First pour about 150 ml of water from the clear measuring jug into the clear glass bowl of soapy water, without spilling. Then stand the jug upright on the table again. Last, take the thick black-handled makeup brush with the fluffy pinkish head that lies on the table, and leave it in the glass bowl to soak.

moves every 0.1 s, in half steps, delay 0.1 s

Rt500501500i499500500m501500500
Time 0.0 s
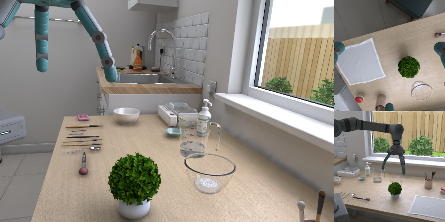C515 R450518360500600500549500587185t500394679i591553679m409553679e358439414

R507500509t500512500i490494500m510494500
R514502523
R525506542500498500500t500511499i491495499m509495499
R539508561500494500500t500507499i491495499m509495499
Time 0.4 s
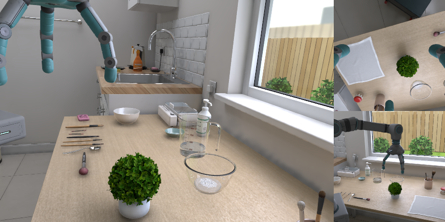C515 R452519363500600500549500587169t500406679i582547679m418547679e358439414

R548510576498488498500t500506500i497498500m503498500
R553510584498482498500t500505500i496497500m504497500
R553510586498478496500t500498501i496497501m504497501
R553510586498472496500t500505502i483490501m517490501
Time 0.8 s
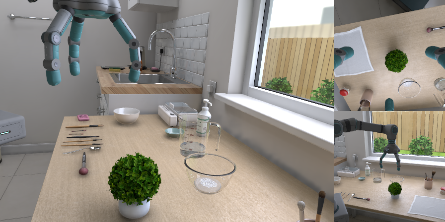C515 R463521380501600498539501592155t500413679i576544679m424544679e362440417

R555510588498468496500t500502500i498499500m502499500
R553512588498466494500i498499500m502500500
R553510586498464494500t500500499i507504499m493504499
R553510586498464494500i504503499
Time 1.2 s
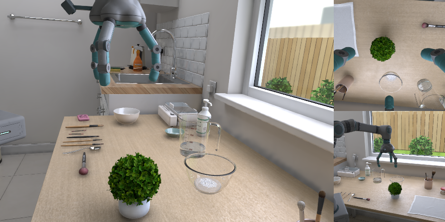C515 R475523399504600496516503599144t500415679i570540680m430540680e367442422

R553512586500464494500
R553510584500464494500
R553510584499466492500m499501500
R553510586499466492500
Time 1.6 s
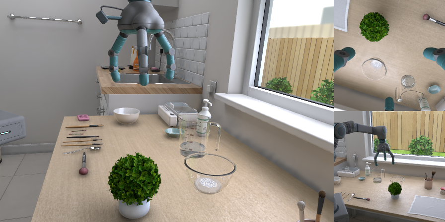C515 R488526418509600496488505599149t500415679i573542679m427542679e374445427

R553510586500464494500
R553512584500464494500
R553510584501466492500
R553510584501464492500
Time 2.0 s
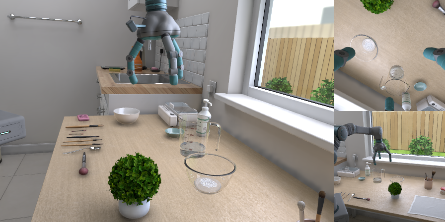C515 R502528439515599498459508591150t500415679i573542679m427542679e384452435

R555512586502466494500
R555514586502470494500
R555518584504474494500
R553524584504478496500
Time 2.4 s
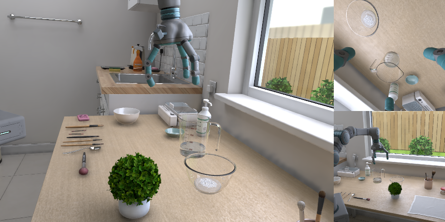C515 R513531456518598502441509580150t500415679i573542679m427542679e392459441

R551534580502484496500
R548546574502490496500
R541552563
R532558552
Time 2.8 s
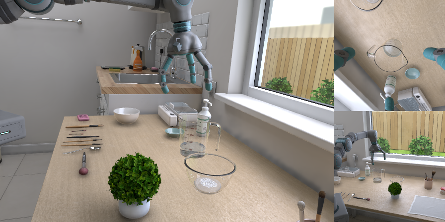C515 R524539473520598505432510573150t500415679i573542679m427542679e404475449

R523552536
R516540523
R509522511
hold
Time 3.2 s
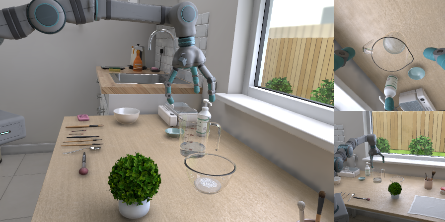C515 R529550480520598505433510573150t500415679i573542679m427542679e410489454

R502500500
R500500498500498500500
hold
R500498500
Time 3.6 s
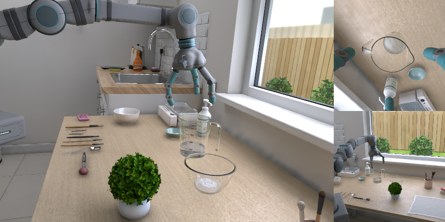C515 R529550480520598505432510573150t500415679i573542679m427542679e410490454

R506508500
R514522499500500498500
R518540499502500494500
R512556499503500492500
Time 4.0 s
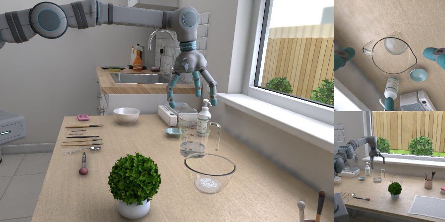C515 R531554480521598505432511573150t500415679i573542679m427542679e411492454

R504568500502498494500t500505500i495497500m504498500
R500572500
R500566500500500498500t500505500i495497500m504498500
R500558500i495497500m504498500
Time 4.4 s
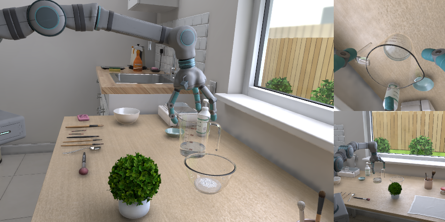C515 R532569480524597506432512572142t500419679i569540679m430541679e410491454

R500548500i495497500m504497500
R500538500t500497500i495497500m504497500
R500522500i495497500m504497500
Ri495497500m504498500
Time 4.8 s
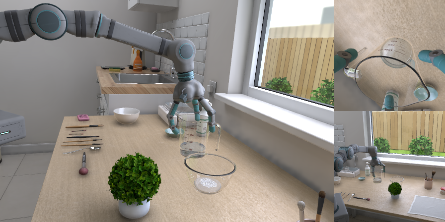C515 R532578480525597506432513572134t500419679i564537679m434538679e411494454

R500500500i495497500m504498500
Ri495497500m504498500
Ri495497500m504498500
Ri496497500m504498500
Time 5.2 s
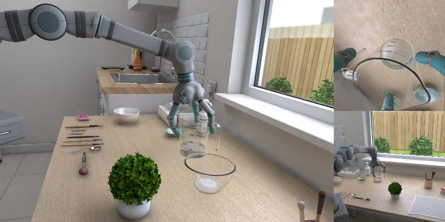C515 R532579480525597506432513572126t500417679i557533679m439535679e411494454

Ri500499500m504498500
Rt500507500i497498500m502499500
Rt500515500i489494499m511494499
Rt500522499i479488496m521488497
Rt500523498i472484494m528484495
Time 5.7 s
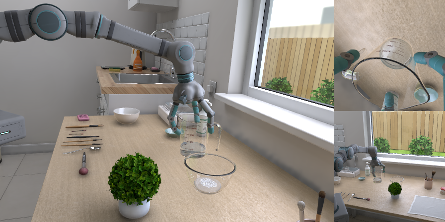C515 R532579480525597506432513572116t500428679i556531679m441533679e411494454

Rm527486495
Ri474487494
hold
hold
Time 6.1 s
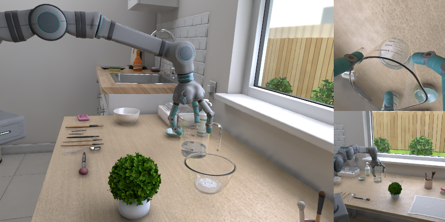C515 R532579480525597506432513572110t500432679i554529678m443532679e411494454

hold
hold
R500494500
hold
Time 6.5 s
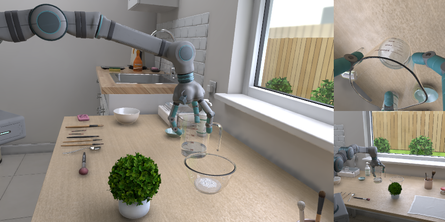C515 R532579480525597506432513572110t500432679i554529678m443532679e411494454

hold
hold
R500480500
R500460500i473488494
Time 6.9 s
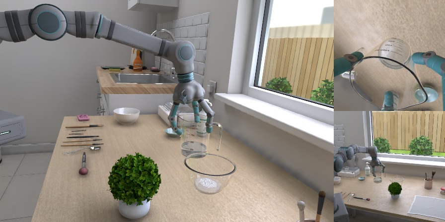C515 R532579480525597506432512572110t500432679i554529678m443532679e411494454

R500436500
R498424500500504500500
R500406498500510500500
R502396494500518500500
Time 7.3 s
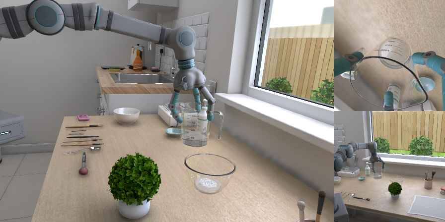C515 R532565480525597506434513574110t500432679i554529679m443532679e410490454

R500402474500526500500
R500416454498532498500
R507442435495534492500
R510472427491532487500
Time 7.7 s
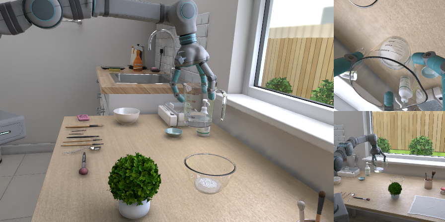C515 R533545473527596500451514586110t500432679i553529679m443532679e409485452

R510492425485528485500
R506500431483526483500
R505506435480526482500
R507506439478524480500
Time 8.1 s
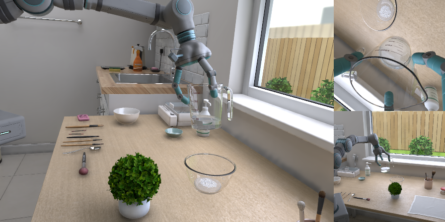C515 R535544454537591480476530592110t500432679i553529679m443532679e403475448

R507506441476522482500
R507506441475524484500i473489493m527487494
R507508439475524484500
R507508439475524484500
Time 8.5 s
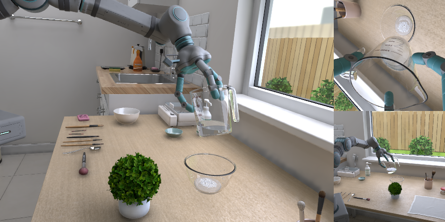C515 R536545440542580458497548588110t500433679i553529678m443532679e402475448

R507506437475522484500
R507508437473522486500
R508510431469518488500
R510514425467514489500
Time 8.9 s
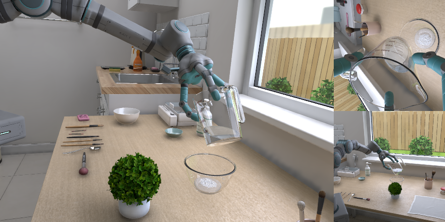C515 R538546427541568439514562577109t500433679i553530678m443532679e404478447

R509522419467510487500
R509534419467504487500
R510548421471502490500
R508558429479500492500
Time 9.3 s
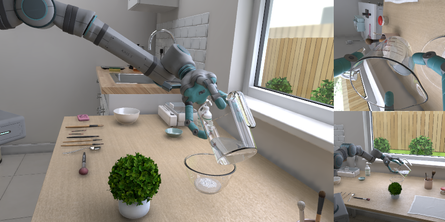C515 R540552408541547422524576560109t500433679i553530678m443533679e408486444

R505558443
R503546460496498498500
R502532474
R501522482
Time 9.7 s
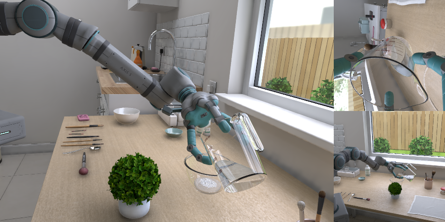C515 R541564396543541420526580555109t500433679i554530678m443533679e411493438

hold
R500502500
Ri472489493
hold
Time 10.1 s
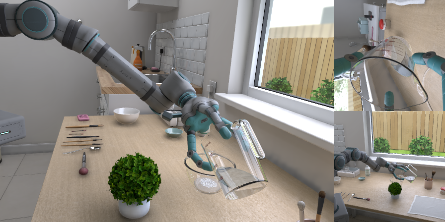C515 R541566395543541420526580555109t500433679i554530678m443533679e412494438

R500498500498500498500
hold
hold
hold
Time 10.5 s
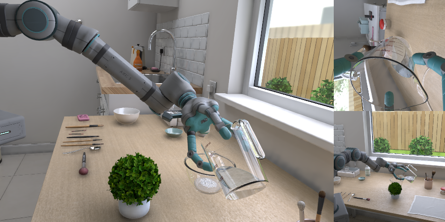C515 R541566395543541419526580554109t500433679i553530678m443533679e412494438

hold
hold
hold
hold
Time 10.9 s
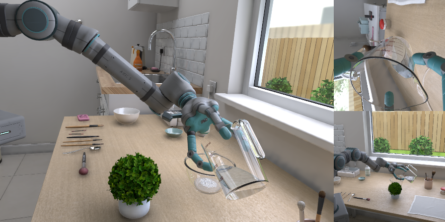C515 R541566395543541419526580554109t500433679i553530678m443533679e412494438

hold
hold
hold
R498498502494500498500
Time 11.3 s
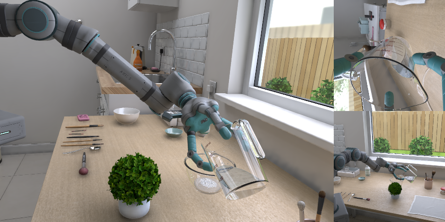C515 R541566395543541419526580554109t500433679i553530678m443533679e412494438

R498496504488500497500
R498498506488500495500
R498494506488500495500
R498494504486500495500
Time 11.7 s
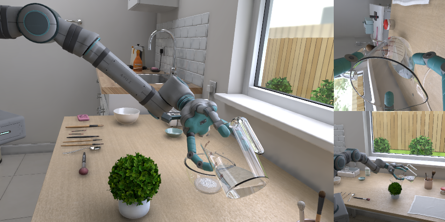C515 R541566396544534417528583549109t500433679i553530678m443533679e412496438

R498494504486500495500
R498496504488500495500
R498496504488500495500t500513499i472489493m528487494
R498498504488500495500
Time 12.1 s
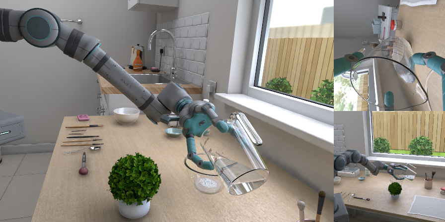C515 R540564397545525414531586541109t500433679i553530678m443533679e413499439

R498498504490500495500
R498496502490500497500
R498498502490500497500
R498498504490500497500
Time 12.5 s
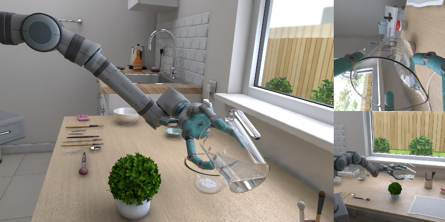C515 R540564398545517412533588534109t500434679i553530678m443533679e413502440

R498498504490500497500
R498496504490500497500
R498496504492500497500
R498496504492500497500
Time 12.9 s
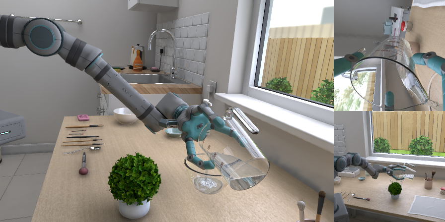C515 R540564398545510411534590528109t500434679i553530678m443533679e414505440

R498496502492500497500
R498498502492500497500
R500496502492500497500
R498498504494500498500
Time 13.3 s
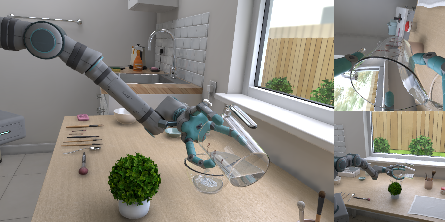C515 R540563399546504411536590523109t500434679i553530678m443533679e415507440

R498496502494500498500
R498496502494500496500
R500498502494500496500
R500498502494500498500
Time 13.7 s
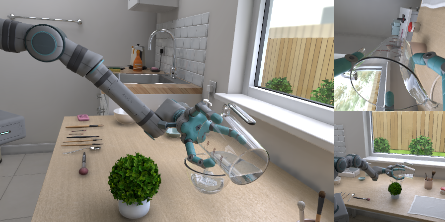C515 R539562400546500411538591519109t500434679i553530678m443533679e415509440

R498500502494500498500
hold
R498498502496500498500i471490493
hold
